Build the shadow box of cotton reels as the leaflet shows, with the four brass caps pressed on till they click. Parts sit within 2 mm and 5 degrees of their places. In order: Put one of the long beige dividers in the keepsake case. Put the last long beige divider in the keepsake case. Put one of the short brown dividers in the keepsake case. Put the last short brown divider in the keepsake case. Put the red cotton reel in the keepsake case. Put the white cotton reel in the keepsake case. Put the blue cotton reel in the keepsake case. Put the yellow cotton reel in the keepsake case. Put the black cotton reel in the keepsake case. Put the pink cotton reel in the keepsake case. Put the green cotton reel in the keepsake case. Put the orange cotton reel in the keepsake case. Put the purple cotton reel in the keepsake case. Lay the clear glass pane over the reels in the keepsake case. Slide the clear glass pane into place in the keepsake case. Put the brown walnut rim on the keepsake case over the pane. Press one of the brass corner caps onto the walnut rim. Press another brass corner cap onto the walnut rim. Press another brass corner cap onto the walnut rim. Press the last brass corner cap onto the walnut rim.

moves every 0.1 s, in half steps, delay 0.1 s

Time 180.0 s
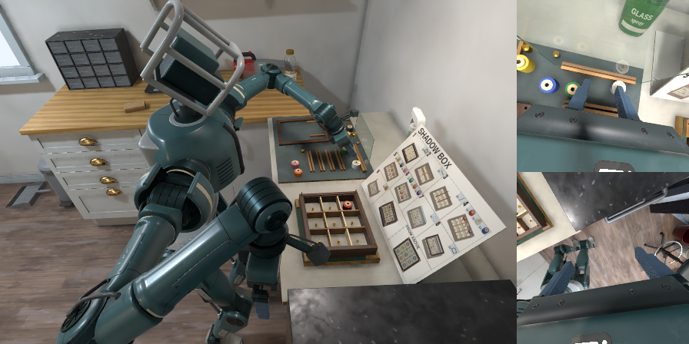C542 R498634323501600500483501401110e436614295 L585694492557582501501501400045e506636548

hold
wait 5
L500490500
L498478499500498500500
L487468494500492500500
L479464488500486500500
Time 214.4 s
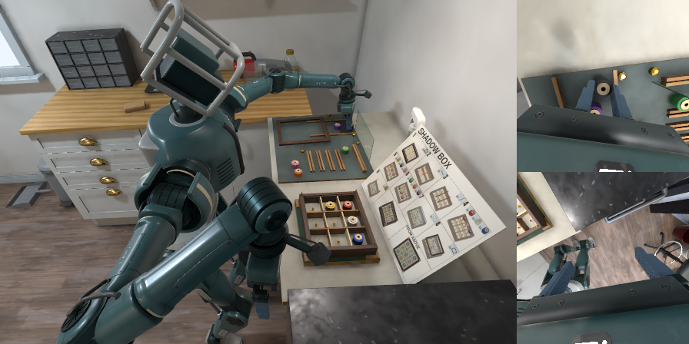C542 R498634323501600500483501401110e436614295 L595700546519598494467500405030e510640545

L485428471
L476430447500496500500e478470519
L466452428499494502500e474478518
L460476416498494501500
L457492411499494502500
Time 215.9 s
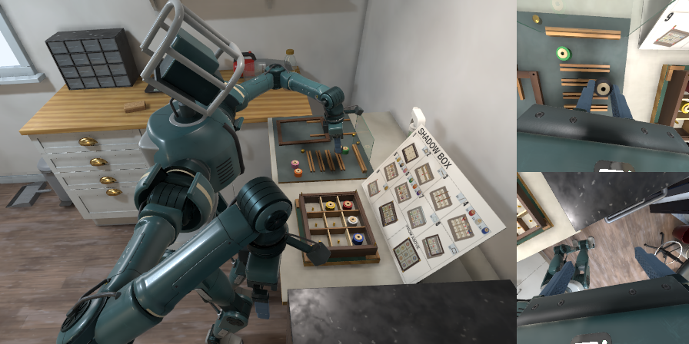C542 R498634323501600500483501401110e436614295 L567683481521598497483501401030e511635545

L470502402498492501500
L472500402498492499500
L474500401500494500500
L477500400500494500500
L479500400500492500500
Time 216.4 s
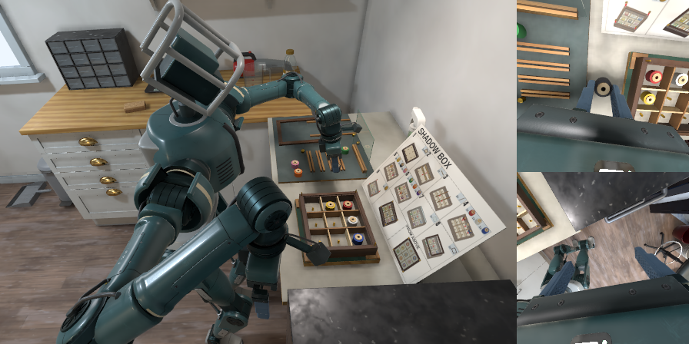C542 R498634323501600500483501401110e436614295 L559683453521598498489500401030e526638529

L481500401500492500500e545500409
L483500399498494499500e538494409
L483500399498494499500e531496405
L482500401500492500500e524502401
L481504405501492498500
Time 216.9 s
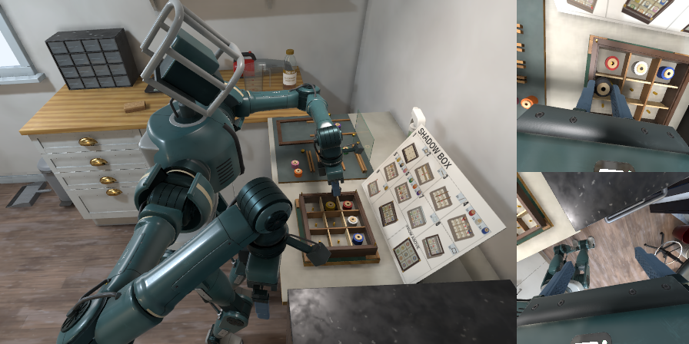C542 R498634323501600500483501401110e436614296 L554683425521598499497500400030e538638503

L483510414498494499500
L489518437498496499500
L493528459
L495528480
L500520494
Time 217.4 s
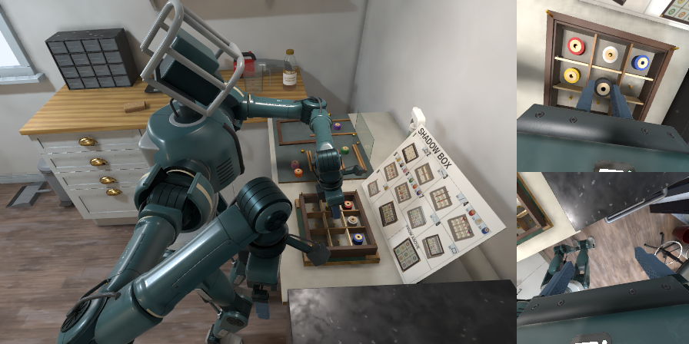C542 R498634323501600500483501401110e436614295 L551688408521598500501500400030e540640483

L500510500
hold
hold
hold
L500508500
L500516500502498501500
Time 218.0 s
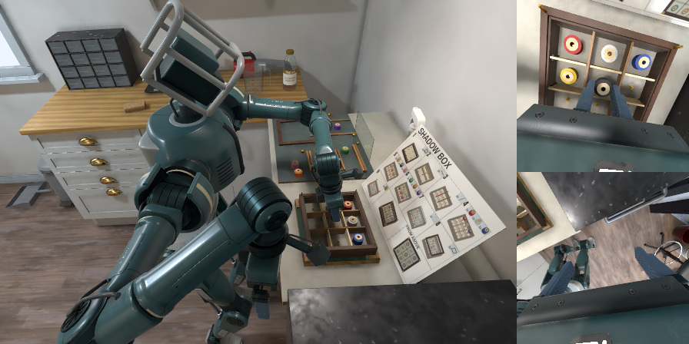C542 R498634323501600500483501401110e436614295 L551690407521598499501499400030e540641482

L500522500
L501524498
L501524498
L500520500
L499516502
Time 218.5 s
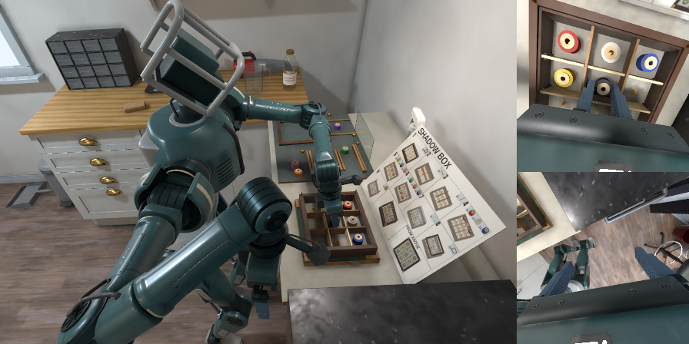C542 R498634323501600500483501401110e436614295 L551696407521598500502500400030e540644482

L500512500
L500506500
L500502500
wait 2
L500500500500500500510
L500500500500500500507
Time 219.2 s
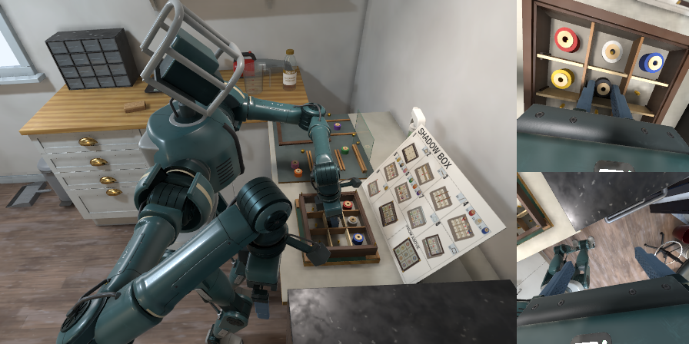C542 R498634323501600500483501401110e436614295 L550699407521598500502500400030e539645482

hold
hold
L500494500
L500484500
L499468502
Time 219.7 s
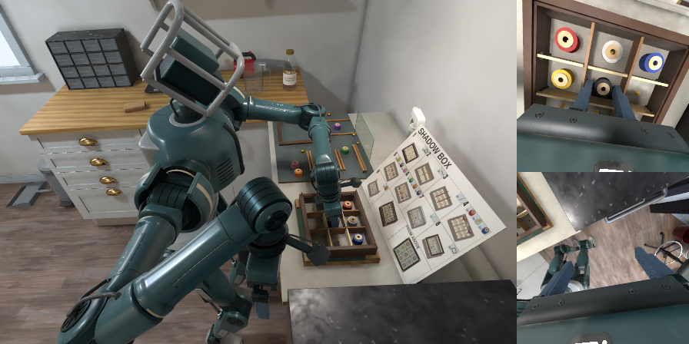C542 R498634323501600500483501401110e436614295 L550699407521598500502500400037e540645482

L498454506500502500500
L492456529501506502500
L482470563502512507500
L475488588502516509500
L472496598502518507500
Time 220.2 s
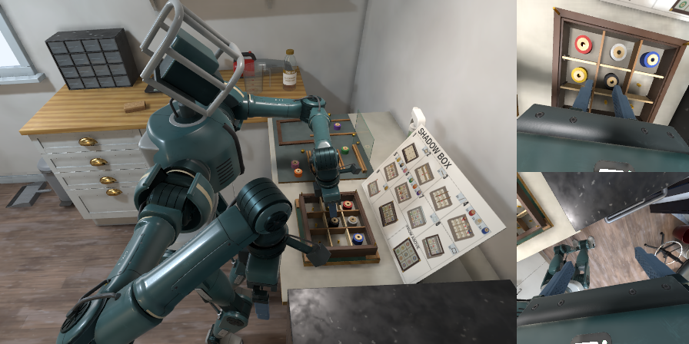C542 R498634323501600501483501401110e436614295 L548688414519598500497501400037e540641489

L469502601502518507509
L469502599504518509500
L469502599504520509500
L471502600502520509500
L471502602502518509500
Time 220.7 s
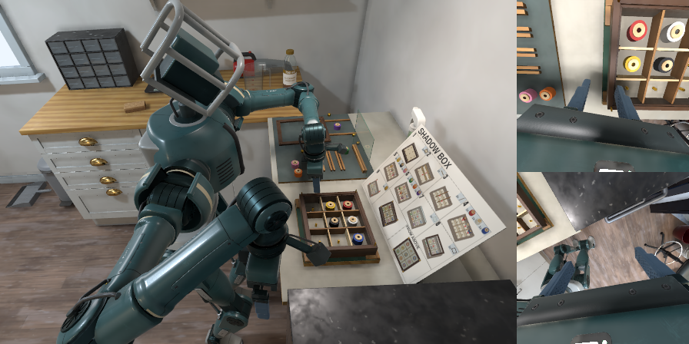C542 R498634323501600501483501401110e436614295 L540688441512599499479501402046e533641517

L469502601504518509500
L469500601504520509500e427478587
L471500602504520509500
L472502598502518507500
L471506594502516507500
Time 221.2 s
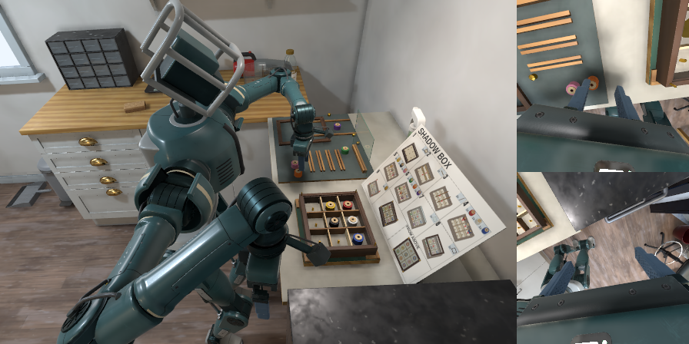C542 R498634323501600501483501401110e436614296 L532688469504600499461501408046e513637543

L479514575502514507500
L486528550503510505500
L492534527
L499528510
L499518502
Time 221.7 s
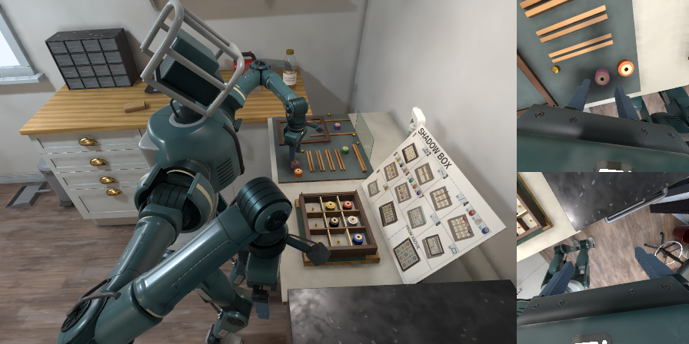C542 R498634323501600501483501401110e436614296 L527692487500600501452500413046e495635555

hold
hold
hold
L502508499
L502520499
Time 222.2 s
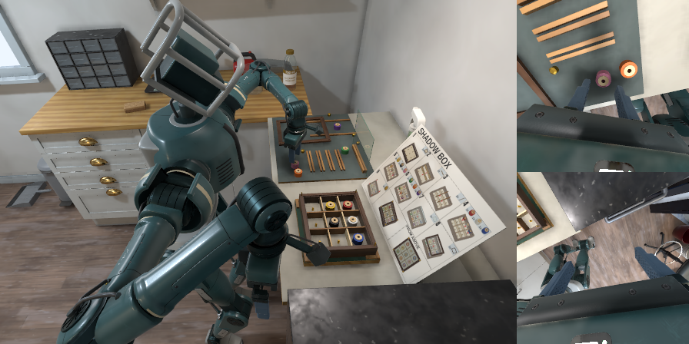C542 R498634323501600500483501401110e436614296 L526696487500600501452501412046e495635555

L502530499
L501536498498502499500
L500530500
L502520501
hold
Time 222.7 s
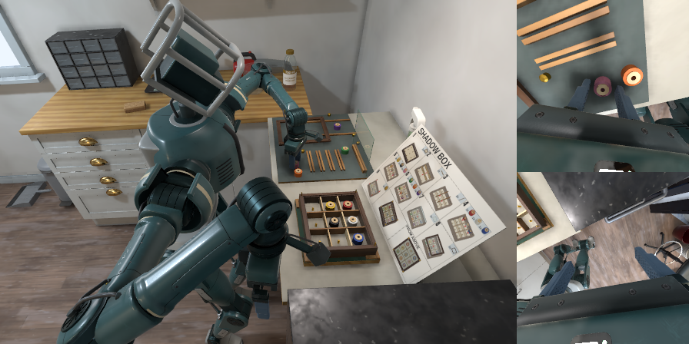C542 R498634323501600500483501401110e436614296 L527703487500600500451500413046e495637554

L500502500
hold
L500500500501500498460
L500500500501500498460
L500500500500500500460
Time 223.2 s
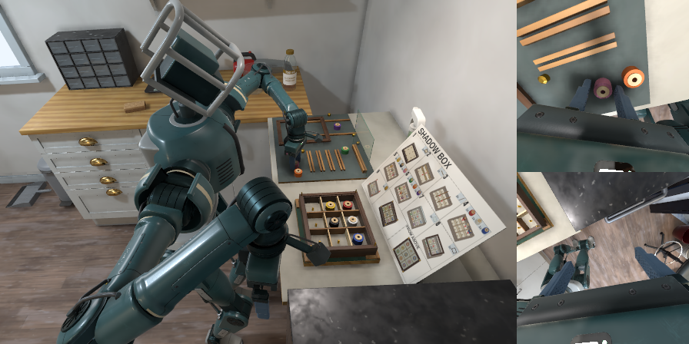C542 R498634323501600500483501401110e436614296 L527704487501600500451501413039e495638554

L500500500499500502466
hold
hold
L500494500
L500484500
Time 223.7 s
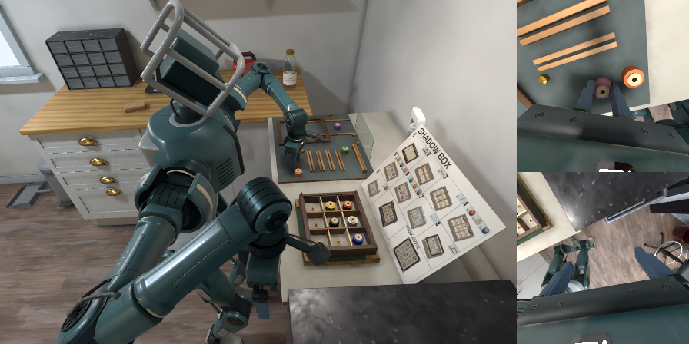C542 R498634323501600500483501401110e436614296 L527704487500600500451500413030e496638554

L501466498
L501446496
L504432480500496500500
L508428457500492500500
L517442434500490500500e578492454
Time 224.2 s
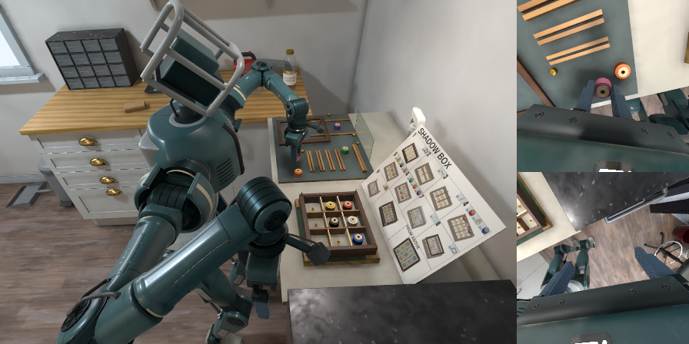C542 R497634323501600500483501401110e436614296 L528691484500600500453500412030e497636554

L522466415500488500500e593498437
L523484407500486500500
L522496400500484500500
L524500401500484500500
L524500403500486500500
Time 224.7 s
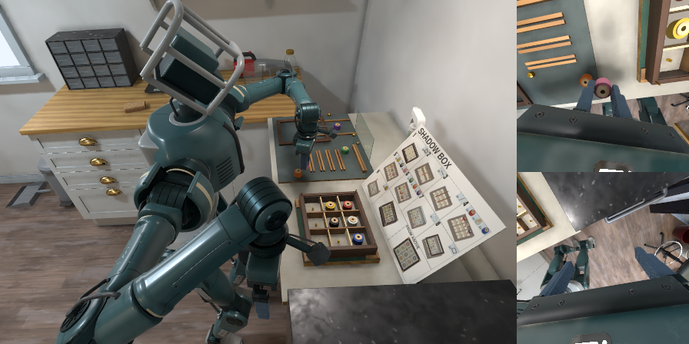C542 R498634323501600500483500401110e436614295 L534684459500600500465500406030e521637535

L524500403498486499500
L524500401498484499500
L524500401498484499500e541494401
L524500401498486499500
L524498401499486498500
